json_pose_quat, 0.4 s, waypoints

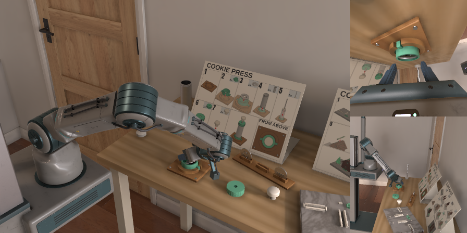R 433 -235 63, 23 74 -63, -95 31 1, 62. Base. Camera -410 -952 887, 63 58 -52, 67 -74 -3
{"arm": {"position": [0.433, -0.235, 0.063], "rotation": [0.347, -0.530, 0.730, 0.257], "gripper": 0.062}, "base": [0.000, 0.000, 0.000]}

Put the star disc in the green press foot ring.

{"arm": {"position": [0.434, -0.234, 0.081], "rotation": [0.154, -0.576, 0.794, 0.116]}}
